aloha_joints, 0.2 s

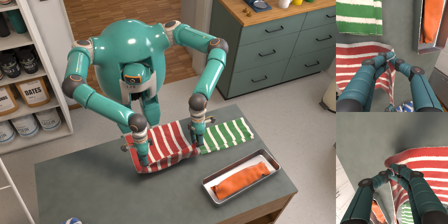R joints 108 40 -97 69 -76 72 49, 595 -112 992, 16 0 -99, -99 2 -16, 0, tips 0 -4 144, 12 3 147, -12 1 146. L joints 108 46 -97 74 -76 71 47, 589 138 1004, 17 -1 -99, 98 -2 17, 0, tips 0 3 145, 12 -3 148, -12 -3 147. Torso joints 484. Base. Camera 1264 -240 2101, -62 22 -76, 34 94 -1
[1.887, 0.800, -1.699, 1.292, -1.323, 1.239, 0.812, 0.00, 0.000, 0.003, 0.145, 0.012, -0.003, 0.148, -0.012, -0.003, 0.147, 1.877, 0.704, -1.697, 1.204, -1.321, 1.249, 0.864, 0.00, 0.000, -0.004, 0.144, 0.012, 0.003, 0.147, -0.012, 0.001, 0.146, 0.484, 0.000, 0.000, 0.000]

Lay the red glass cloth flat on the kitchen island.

[1.878, 0.783, -1.697, 1.257, -1.322, 1.240, 0.795, 0.00, 0.000, -0.022, 0.129, 0.012, 0.020, 0.135, -0.012, 0.018, 0.135, 1.868, 0.693, -1.697, 1.175, -1.322, 1.249, 0.847, 0.00, 0.000, 0.020, 0.129, 0.012, -0.018, 0.135, -0.012, -0.018, 0.135, 0.484, 0.000, 0.000, 0.000]
